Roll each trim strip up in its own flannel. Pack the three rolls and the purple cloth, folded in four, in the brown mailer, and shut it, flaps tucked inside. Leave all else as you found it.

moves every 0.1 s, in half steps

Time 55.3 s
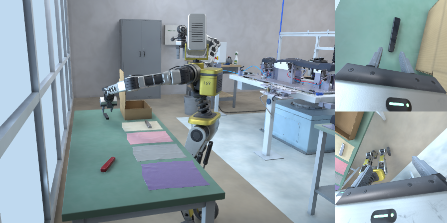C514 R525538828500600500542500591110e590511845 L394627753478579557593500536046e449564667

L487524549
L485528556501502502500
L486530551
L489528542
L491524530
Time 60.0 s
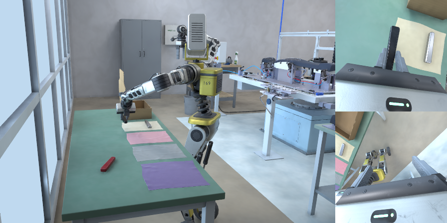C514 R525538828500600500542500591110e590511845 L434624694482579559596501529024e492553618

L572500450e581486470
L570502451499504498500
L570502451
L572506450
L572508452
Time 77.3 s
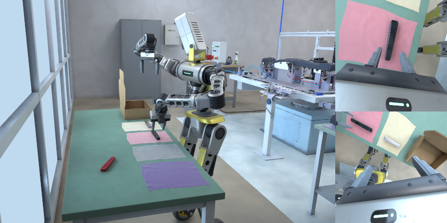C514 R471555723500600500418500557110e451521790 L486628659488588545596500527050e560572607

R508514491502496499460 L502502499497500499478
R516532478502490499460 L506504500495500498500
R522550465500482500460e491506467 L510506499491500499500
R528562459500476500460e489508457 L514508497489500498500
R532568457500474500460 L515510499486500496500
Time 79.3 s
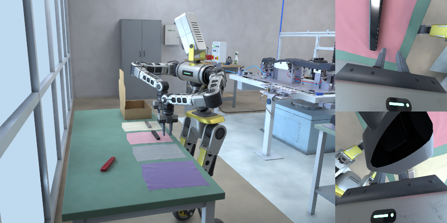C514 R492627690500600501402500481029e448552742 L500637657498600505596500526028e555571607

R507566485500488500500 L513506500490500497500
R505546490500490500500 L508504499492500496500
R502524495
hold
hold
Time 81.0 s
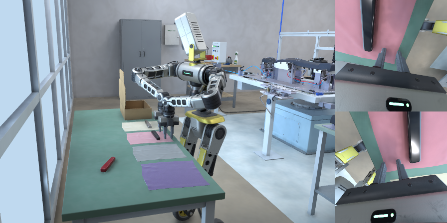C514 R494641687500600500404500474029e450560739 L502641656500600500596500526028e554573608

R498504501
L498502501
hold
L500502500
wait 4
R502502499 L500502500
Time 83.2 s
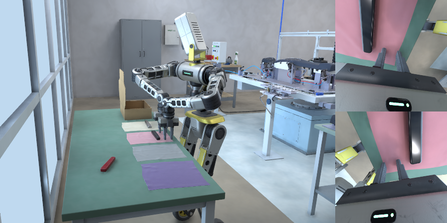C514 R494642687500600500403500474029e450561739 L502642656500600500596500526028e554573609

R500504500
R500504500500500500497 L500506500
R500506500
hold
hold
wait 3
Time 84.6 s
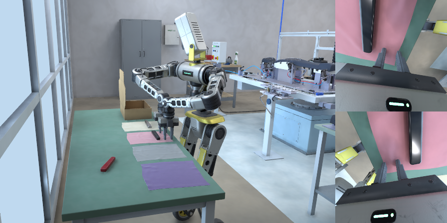C514 R494642687500600499404500474026e450561739 L502642656500600500596500526028e554574609

R500506500500500500493 L500506500500500500493
hold
R498506501500500500493 L502506499500500500493
hold
R498506501500500500496 L500506500500500500495
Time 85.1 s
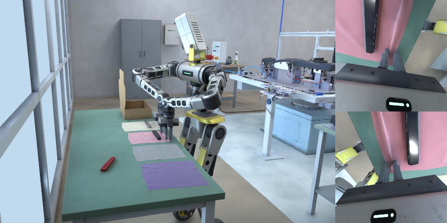C514 R494642687500600499404500474012e450561739 L502642657500600500596500526015e554574609

hold
R498506501501500502497 L500508500500500500497
hold
R498508501500500500497 L502506499
hold
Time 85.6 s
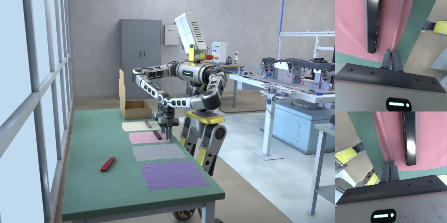C514 R494642687500600499404500473002e450561739 L502642657500600500597500526007e554574609

L502506499500500500497
R501506502502500499504 L502506499500500500504
hold
L502508499
hold
hold
L502506499
R498508501
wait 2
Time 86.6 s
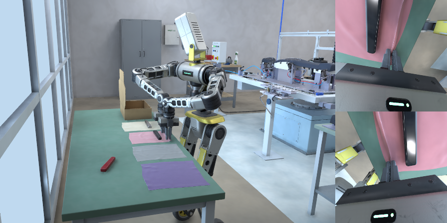C514 R494642687500600500404500473002e450561738 L502642657499600500597501526007e554574609

L500508500
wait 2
R498502501 L499504498
R496498501 L499498498
R494490500500502500500 L497490497501498497500
R491484499 L493484498
R491482499501500497500 L490482497501500496500
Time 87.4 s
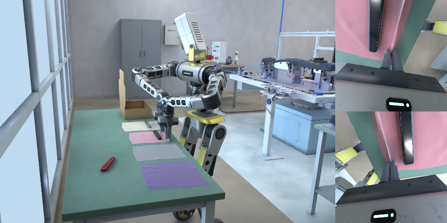C514 R492641687500600499403500474002e450560739 L501641656501600500596499527007e553573608

R489484498502500493500 L489482498502500493500
R486484496504500492500 L488484496502500493500
R486486496504500492500 L486488496501500491500
R486488496501500491500 L486488496501500491500
R486490496502500489500 L484488497503500490500
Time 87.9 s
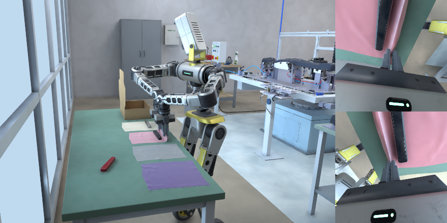C514 R489636686507600502404508474002e448559743 L498636655508600502596492527007e549571609

R486490496502500489500 L485490494502500489500
R484492497502500489500 L485494494504500488500
R484494495504500488500 L484494495504500488500
R484496495504500488500 L482496496502500489500
R489500498e499520509 L482500496502500487500
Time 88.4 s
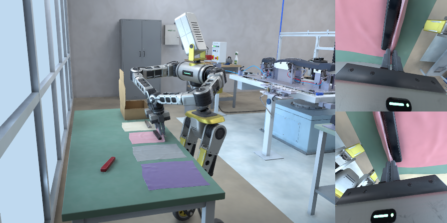C514 R485634685519598505405519474002e447560745 L493634654519598505594480526007e542571612

R493502498501500497500e499528511 L484502497502500489500
R498502501501500497500 L490500497502500493500
hold
R500500500
hold
L500502500
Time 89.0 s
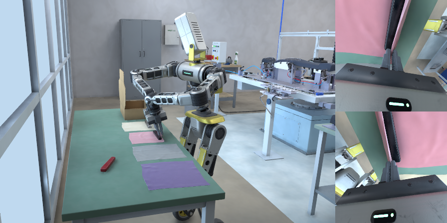C514 R484634684521598506406521475002e447564747 L491634653525597507593475526007e539571614

R496500499501504502500 L497502499501500497500
R493500498501506502500 L495502498
R488502496503508501500 L491502499501500497500
R484502495503512501500 L489502498501500496500
R484502495503514501500 L486504496500500494500
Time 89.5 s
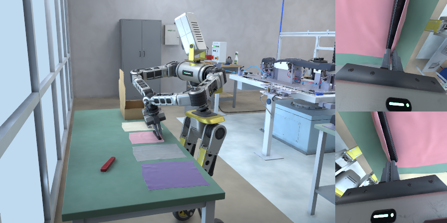C514 R482635684520598506404520481002e447563747 L489635653527596508592472526007e537571615

R486504496502514499500 L487504498502500495500
R488506496504512499500 L489506498502500495500
R486508496504512499500 L490508497502500493500
R486510496503512497500 L490510497502500493500
R489510498503512497500 L490510497502500493500
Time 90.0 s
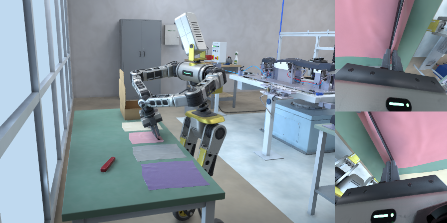C514 R478636683522597506403522493002e447565747 L486637652533594510590466525007e533572618

R493510498504508499500 L493508498500502494500
R495508498502506499500 L496506499501500496500
hold
L499502498
hold
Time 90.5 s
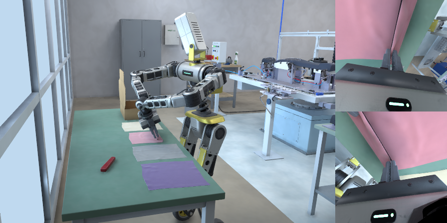C514 R477638682523597506403523498002e448566746 L485638652536593510589462525007e531573620

hold
R500502500500500500516 L500500500500500500515
L500500500500500500512
hold
hold
hold
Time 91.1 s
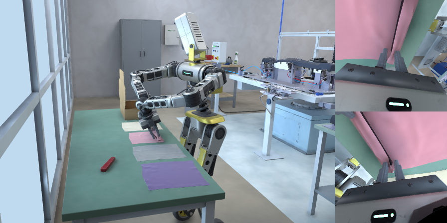C514 R477638682523597506403523498018e448566746 L485638652536593510589462525022e531573620

hold
hold
hold
hold
R493500498501500502500 L496500499
R484498497499500504500 L489500498499500503500
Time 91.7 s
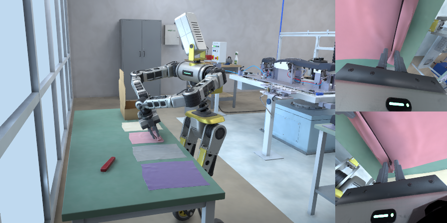C514 R476638682522597506403522498018e448566746 L484638652536593510589463525019e530573620

R477498495496500508500 L482500496498502505500
R475494496497500510500 L479498494498502507500
R477488501498498511500 L480494496498500511500
R479482507496496514500 L482488496496500514500
R484480514496494512500 L486482496495500516500
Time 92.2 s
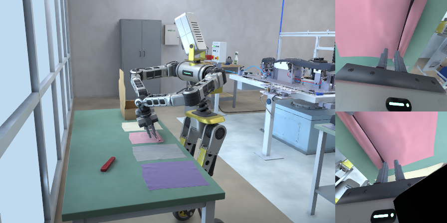C514 R470635682512599503401512496018e446562748 L479636651527596507593472525019e530572620

R491480516497496510500 L490480497495498516500
R493480517498498507500 L493480498494492515500
R497482516498498507500 L496480499496486512500
R498482518498496507500 L499480503495482510500e511484488
R501484521498498507500 L501480504494480508500
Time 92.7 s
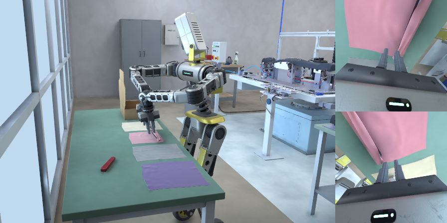C514 R468630687505600501400505492018e444558752 L478631651515599504592485536019e534569616

R503484522498498507500 L504480505494480506500
R506484523498498507500 L504480507496480508500
R507488521499498504500 L506484506496484506500
R507490514499498503500 L506488504498488505500
R503496508 L501494504499494503500
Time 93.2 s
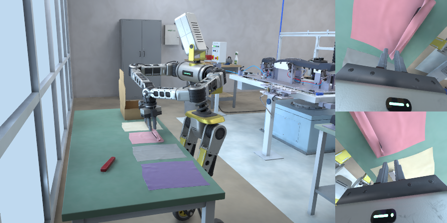C514 R470626692500600500400500491018e443555757 L479626652508600502586492550019e536566614

hold
R500500500
hold
R500500500500500500540 L502500499500500500540
R501500502500500500540 L503500501499494498540
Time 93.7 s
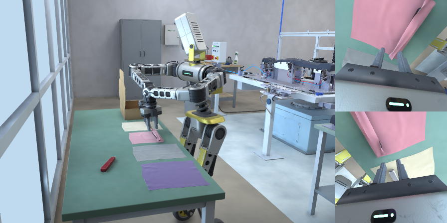C514 R470626692500600500400500491044e443555757 L479626652508600502586492551051e536566614

R499500504500500500540 L502502506499486498534
R501500508500500500512 L503502509499478498500
R501500510 L504502511497472497500
R501500510 L505504513497470497500
R499500511 L505504513497468497500
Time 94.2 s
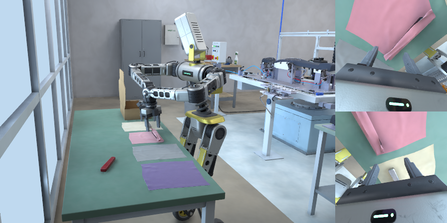C514 R470626695500600500400500491070e443554759 L480627655510599502571491570070e535567615

R499500511 L506504513497468497500
R499500511 L506504513497470497500
R501500510 L505504513499470496500
R501500510 L505504515499468496500
R499500511 L505506515497468497500
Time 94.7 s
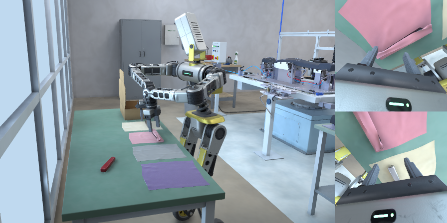C514 R470626697500600500400500491070e442554762 L482628658513599503547491588070e534569616

R500500513 L505506515497470497500
R500500513 L505506515497470497500e495500504
R501502510 L507506514497468497500
R501502510502500499500 L507506514497468497500
R501500510 L507508514497470497500
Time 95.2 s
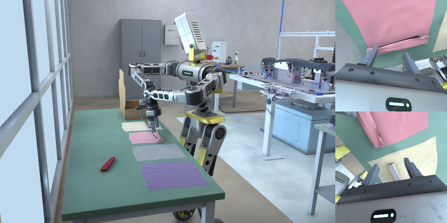C514 R470627701500600500400500491070e442554764 L484630663515599504519493598070e533570617

R499500511 L505508515495470498500
R499500511 L505508515495470498500
R499500511 L507510514497470497500
R501500510 L507510514497470497500
R501500510 L506510517495468498500
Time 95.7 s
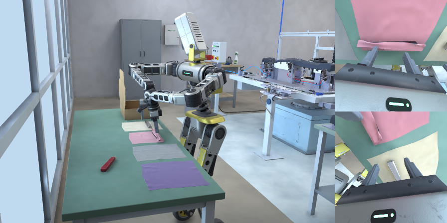C514 R470626703500600500400500491070e442554767 L485632667516599504490497599070e532573618

R499500511 L506510517495470498500
R499500509 L506510513497476499500
R500500506 L505508509499482498500
hold
L499500503
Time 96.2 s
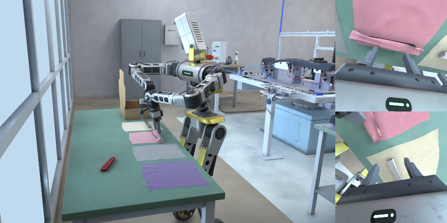C514 R470627705500600500400500491070e441554769 L486634669517598505474499596070e532575619

hold
L500500500
hold
L500504500498500501500
L500510500
L498512501
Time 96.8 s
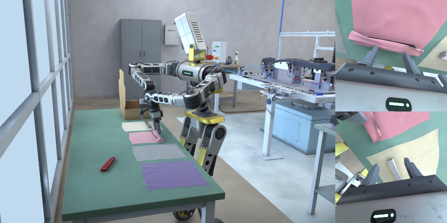C514 R470626705500600500400500491070e441554769 L486636669517598505474500597070e531576620

L497512499
L500510500
L500508500
L500506500
L500508500
R500500500 L500510500
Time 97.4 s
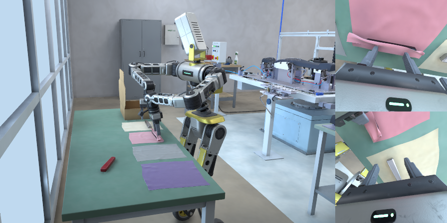C514 R470626705500600500400500491070e441554769 L486637669516599504474500597070e531577620

L500500500
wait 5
L500502500
L500504500
L500506500
hold
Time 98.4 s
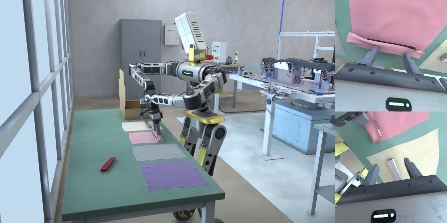C514 R470626705500600500400500491070e441554769 L486637669516599504474500597070e531577620

L502508499
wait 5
L499508498
L497508499
L495506498
L493506498
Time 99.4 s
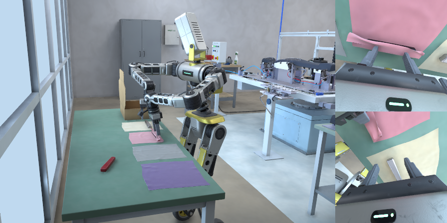C514 R470626705500600500400500491070e442554769 L485637669517599504474500597070e531577620

L493504498
L493504498
L492504496
L492504496
L493504498
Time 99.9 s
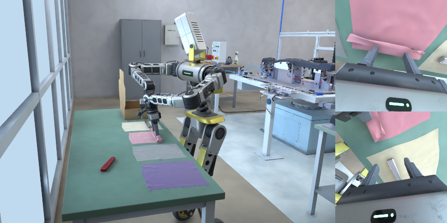C514 R470626705500600500400500491070e441554769 L483637668517598505474500597070e530576621

L491504499
L490504497
L490504497
L492506496
L492506496
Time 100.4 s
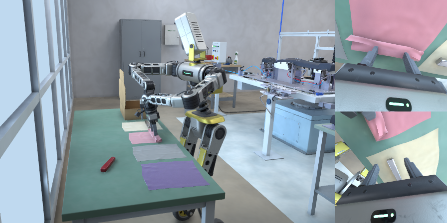C514 R470626705500600500400500491070e441554769 L481637668517598505474499597070e529576622

L493506498
hold
hold
hold
L497488499497498499493
L497474497496500499500
